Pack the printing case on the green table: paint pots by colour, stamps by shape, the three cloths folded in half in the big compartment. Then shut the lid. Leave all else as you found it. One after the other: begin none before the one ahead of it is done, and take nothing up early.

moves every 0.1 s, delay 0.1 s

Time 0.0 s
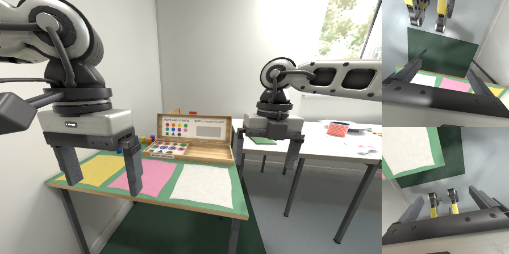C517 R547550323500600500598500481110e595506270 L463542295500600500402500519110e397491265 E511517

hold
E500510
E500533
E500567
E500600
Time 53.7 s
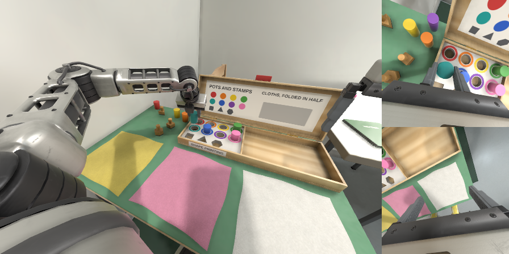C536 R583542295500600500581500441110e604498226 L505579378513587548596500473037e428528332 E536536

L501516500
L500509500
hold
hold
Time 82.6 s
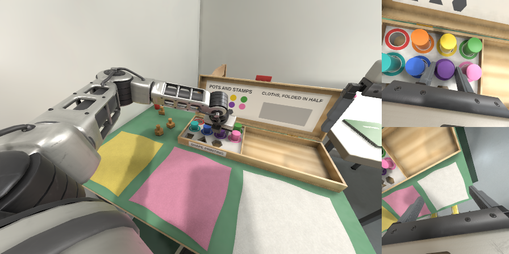C536 R583542295500600500581500441110e604498226 L534590364526585546587500452047e449531337 E536536

L500486500
L500478500
L499474501
L493473506500498500500
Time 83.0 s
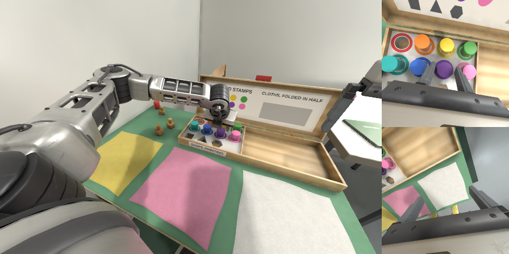C536 R583542295500600500581500441110e604498226 L534584364526585547587500451047e449529337 E536536

L485477513500496500500
L475488522501495500500
L469497528502494500500
L465501530502493500500
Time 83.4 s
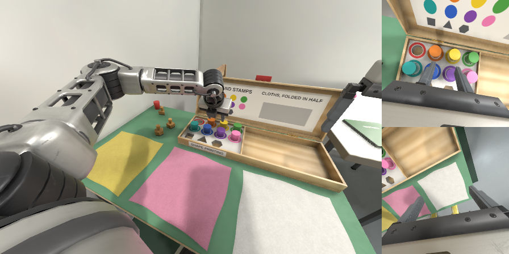C536 R583542295500600500581500441110e604498226 L527576371523584549590500457047e444526336 E536536

L465501530502492500503e479501495
L465501530502492500500e479500494
L465500530502493500500e481501494
L465501530502493500500
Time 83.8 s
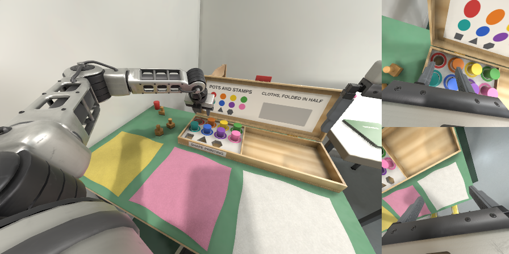C536 R583542295500600500581500441110e604498226 L512577384518583553594501467050e434527334 E536536

L465501530502492499500
L465502530502492499500
L465501530502493500500
L465500530502493500500
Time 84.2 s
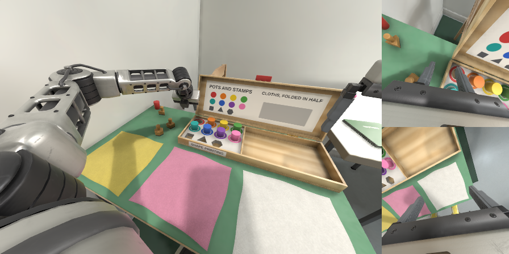C536 R583542295500600500581500441110e604498226 L495577399512581558598501479050e426529331 E536536

L465500530502492500500
L465501530502492500500
L465501530502493500500e496500498
L465501530502493500500e499497499
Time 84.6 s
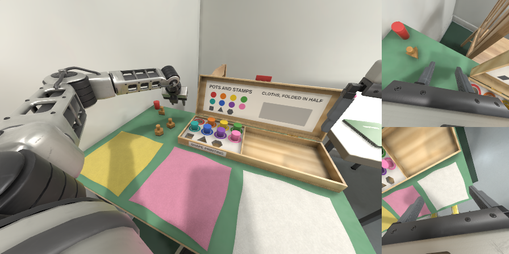C536 R583542295500600500581500441110e604498226 L480578412505580560599501490050e424531330 E536536

L465500530502492500503e501499500
L465500529502492500500
L465501529502493500500
L465502529502493500500
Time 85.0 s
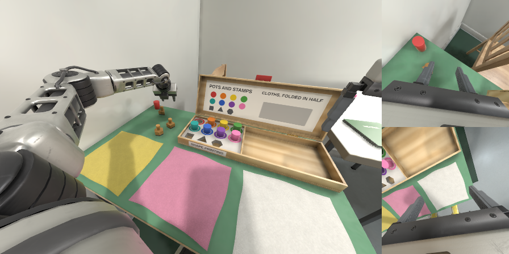C536 R583542295500600500581500441110e604498226 L467577423499578562600501500053e424530330 E536536

L466501530502493499500
L465500530502492499500
L466502529502493500500
L471509524502494500500
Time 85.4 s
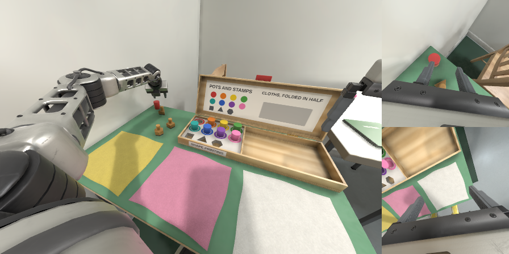C536 R583542295500600500581500441110e604498226 L450578437493577564599500511053e432533333 E536536

L478517518501495500500
L488523510
L496526504501499501500
L499523501
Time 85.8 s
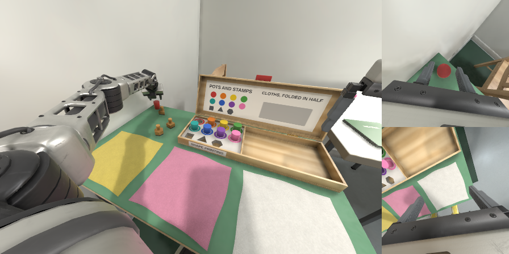C536 R583542295500600500581500441110e603498226 L444586442490576564599500516053e439536336 E536536

L500517500
L501509500
hold
hold
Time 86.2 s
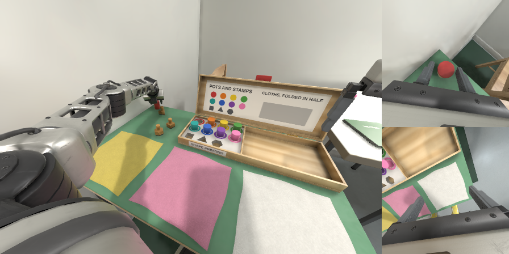C536 R583542295500600500581500441110e604498226 L444592442489576565599501516053e440540336 E536536

hold
L500500500500500500495
hold
L500500500500500500495
hold
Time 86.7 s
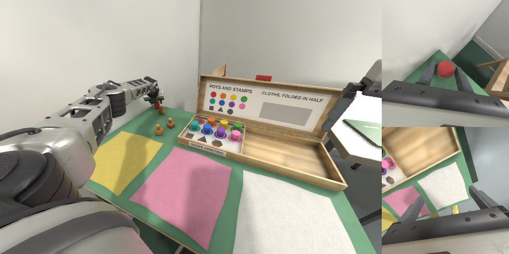C536 R583542295500600500581500441110e604498226 L444592442489576565599501516042e440540336 E536536

L500500500500500500495
hold
L500500500500500500495
hold
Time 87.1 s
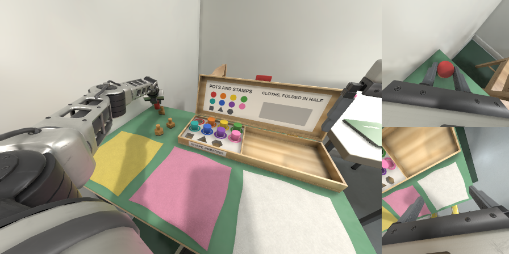C536 R583542295500600500581500441110e604498226 L444592442489575565599501516037e440540336 E536536

L500500500500500500495
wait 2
L500494500
L500487500
L500479500
L500473499
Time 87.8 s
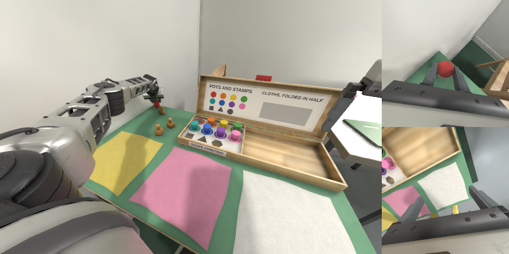C536 R583542295500600500581500441110e604498226 L444587442489576565599500516037e439538336 E536536

L501467498
L504466495500501500500
L514476487500504500500
L523489477500506499500
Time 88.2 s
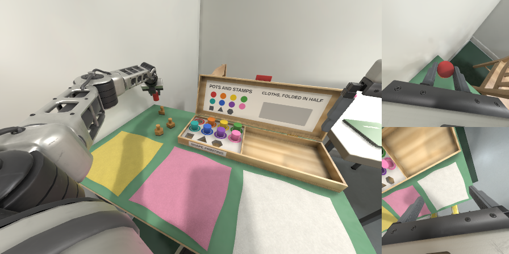C536 R583542295500600500581500441110e603498226 L446575440490575565599501515037e436533335 E536536

L529497471500508499500
L531500468500509500500e473495487
L531500468500509500500
L531500468499508500500
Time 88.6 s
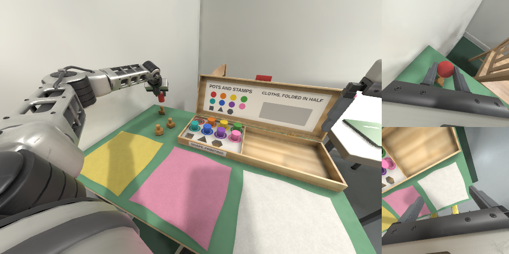C536 R583542295500600500581500441110e604498226 L459573426499575566600500502037e422530329 E536536

L532500469499508499500
L532500469500508499500
L531500468500509500500
L531500469499509500500
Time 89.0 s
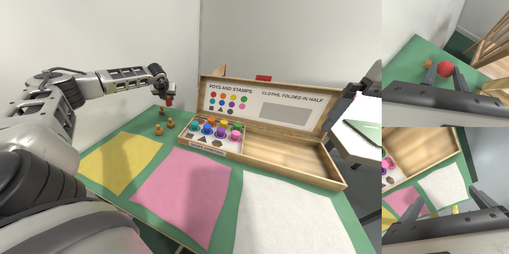C536 R583542295500600500581500441110e604498226 L473573413507575565599500489037e417530326 E536536

L533500473499508500500
L536500476500507500500
L540500479500507500500e511495506
L540500482500507500500e515493508
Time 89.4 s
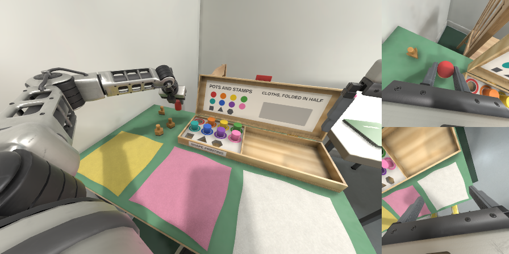C536 R583542295500600500581500441110e604498226 L488573402514575564598500479037e419530328 E536536

L541500484500507500500
L541501484500506500500
L540502484500506500500
L535505485500506499500
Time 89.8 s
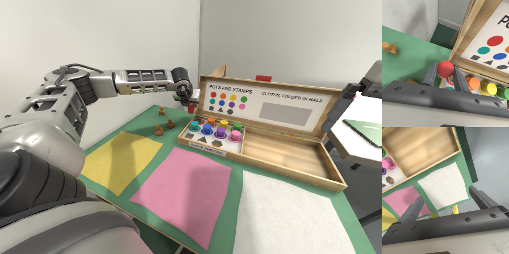C536 R583542295500600500581500441110e604498226 L503574396519575563596500471037e426529331 E536536

L523512490500504499500
L511519495
L503520499
L501515500
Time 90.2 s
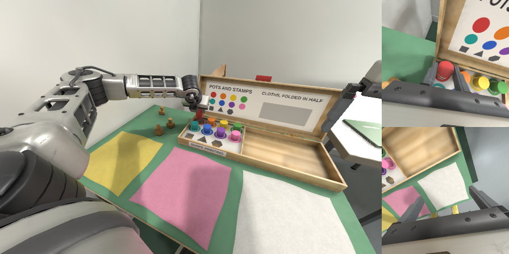C536 R583542295500600500581500441110e604498226 L511581392523575562594499466037e432531333 E536536

L500508500
hold
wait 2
L499501500
hold
